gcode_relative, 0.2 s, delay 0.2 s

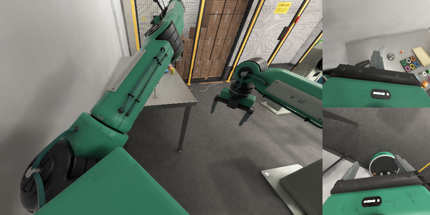R 575 54 955, 0 0 -100, 0 -100 0, 110. L 677 632 1218, -31 77 -56, 93 37 0, 0. Camera 122 56 1295, 59 49 -64, 64 -77 0

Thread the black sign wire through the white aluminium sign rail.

T2 G91 G1 X-0.8 Y2.7 Z-5.8 A0.2 B-0.3 C-0.4 S0.0
